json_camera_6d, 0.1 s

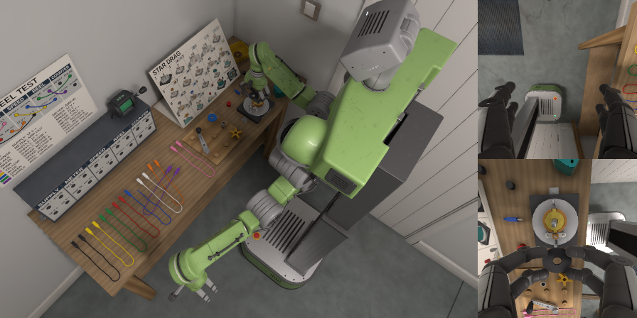R 65 -273 1483, -5 47 88, 78 57 -26, 24, tips 19 -20 129, 18 19 130, -18 19 130, -18 -21 130. L -146 391 1096, -5 46 89, -79 -57 25, 126, tips 18 74 147, 18 -74 147, -18 -74 147, -18 74 147. Base. Camera 1309, 4 -47 -88
{"right": {"position": [0.065, -0.273, 1.483], "rotation": [0.627, -0.671, 0.397, 0.778, 0.573, -0.260], "gripper": 0.024, "thumb": [0.019, -0.020, 0.129], "index": [0.018, 0.019, 0.130], "middle": [-0.018, 0.019, 0.130], "ring": [-0.018, -0.021, 0.130]}, "left": {"position": [-0.146, 0.391, 1.096], "rotation": [-0.617, 0.686, -0.386, -0.786, -0.566, 0.250], "gripper": 0.126, "thumb": [0.018, 0.074, 0.147], "index": [0.018, -0.074, 0.147], "middle": [-0.018, -0.074, 0.147], "ring": [-0.018, 0.074, 0.147]}, "base": [0.000, 0.000, 0.000]}

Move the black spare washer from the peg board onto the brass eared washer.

{"right": {"position": [0.084, -0.298, 1.497], "rotation": [0.619, -0.677, 0.398, 0.784, 0.566, -0.256], "gripper": 0.022, "thumb": [0.019, -0.020, 0.129], "index": [0.018, 0.017, 0.129], "middle": [-0.018, 0.017, 0.129], "ring": [-0.018, -0.018, 0.128]}, "left": {"position": [-0.146, 0.391, 1.096], "rotation": [-0.617, 0.686, -0.387, -0.786, -0.566, 0.250], "gripper": 0.126, "thumb": [0.018, 0.074, 0.147], "index": [0.018, -0.074, 0.147], "middle": [-0.018, -0.074, 0.147], "ring": [-0.018, 0.074, 0.147]}, "base": [0.000, 0.000, 0.000]}
